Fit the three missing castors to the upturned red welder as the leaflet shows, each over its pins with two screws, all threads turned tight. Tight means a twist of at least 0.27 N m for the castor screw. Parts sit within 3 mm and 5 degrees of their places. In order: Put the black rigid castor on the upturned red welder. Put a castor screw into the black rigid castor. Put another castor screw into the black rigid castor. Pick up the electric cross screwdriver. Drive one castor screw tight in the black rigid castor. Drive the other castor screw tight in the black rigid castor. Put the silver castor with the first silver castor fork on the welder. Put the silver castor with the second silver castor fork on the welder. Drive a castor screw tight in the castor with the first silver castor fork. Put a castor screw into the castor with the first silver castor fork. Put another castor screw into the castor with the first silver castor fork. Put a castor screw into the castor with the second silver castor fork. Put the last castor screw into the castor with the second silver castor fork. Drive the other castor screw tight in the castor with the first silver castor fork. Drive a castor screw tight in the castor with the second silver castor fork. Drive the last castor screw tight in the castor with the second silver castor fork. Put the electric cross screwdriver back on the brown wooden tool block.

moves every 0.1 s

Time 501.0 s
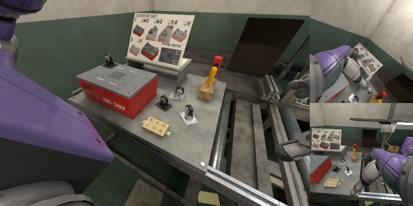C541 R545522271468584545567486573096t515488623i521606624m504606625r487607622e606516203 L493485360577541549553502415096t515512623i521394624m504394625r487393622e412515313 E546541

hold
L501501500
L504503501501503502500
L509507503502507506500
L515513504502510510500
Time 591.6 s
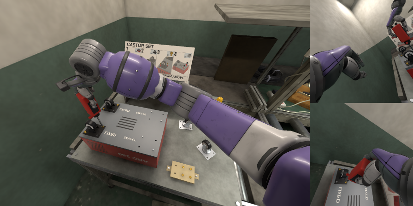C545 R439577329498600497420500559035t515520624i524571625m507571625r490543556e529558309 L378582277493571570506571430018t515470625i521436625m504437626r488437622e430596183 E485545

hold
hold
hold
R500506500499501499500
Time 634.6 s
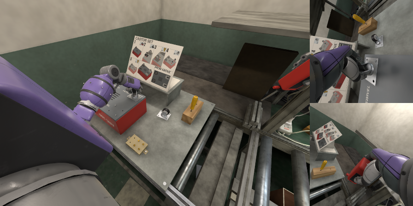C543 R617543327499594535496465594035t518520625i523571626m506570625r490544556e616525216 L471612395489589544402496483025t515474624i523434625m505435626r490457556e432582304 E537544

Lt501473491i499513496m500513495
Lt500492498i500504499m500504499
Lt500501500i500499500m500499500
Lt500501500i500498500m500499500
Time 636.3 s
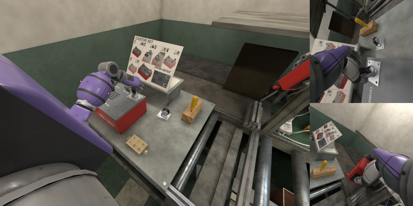C543 R617543327499594535496465594035t518520625i523571626m506570625r490544556e616525216 L471604391488589544402496483049t515485624i524422625m506422626r490460566e430582303 E537544

L522470483501494499500
L535479485502489497500
Rt501540485m499481492 L544490489502485496500e525515499
L547498492503484496500e533518499
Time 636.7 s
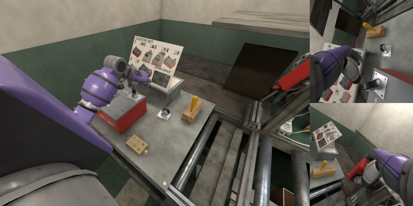C543 R617543327499594535496465594035t518520625i523571626m506570625r490544556e616525216 L485595384485588544405500468049t515485624i524422625m506422626r490460566e435585303 E537544

L546504493504484496500e536519496
L544508493504484495500
L543513493504483495500
L541520494504483496500
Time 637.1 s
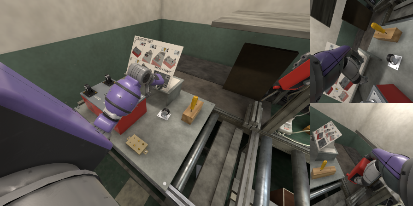C543 R617542327499594535496465594035t518520625i523571626m505570625r490544556e616525216 L504598381479587544417508445049t515485624i524422625m506421626r490460566e451592300 E537544

L539527494504483496500
L536530495504484496500
L535533495504484496500
L534534494504484496500e527505487
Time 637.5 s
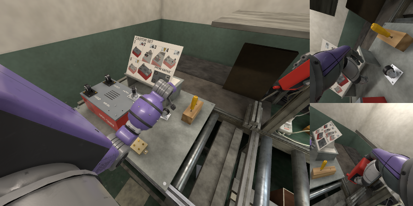C543 R617543327499594535496465594035t518520625i523571626m505570625r490544556e616525216 L520610379474586543434516427049t515485624i524422625m506421626r490460566e468598292 E537544

L533536494504484496500e517499498
L527534497504486497500e511495506
L514531500503491498500e503495509
L502529503501495498500e497497506
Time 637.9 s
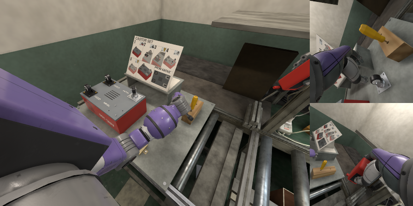C543 R617543327499594535496465594035t518520625i523571626m505570625r490544556e616525216 L532625377469585542450523416049t515485624i524422625m506421626r490460566e474597293 E537544

L494524504
L493518504
L495510502500500500500
hold
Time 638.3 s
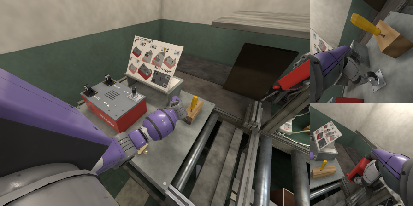C543 R617543327499594535496465594035t518520625i523571626m505570625r490544556e616525216 L530633379469586541452523415049t515485624i524422625m506421626r490460566e472597293 E537544

hold
hold
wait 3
L496508503
L491516506501501499500
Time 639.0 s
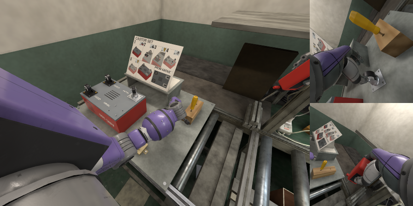C543 R617543327499594535496465594035t518520625i523571626m505570625r490544556e616525216 L529635380469586541452524415049t515485624i524422625m506421626r490460566e472597293 E537544

L488523507
L487526508
L488525507
L490521506
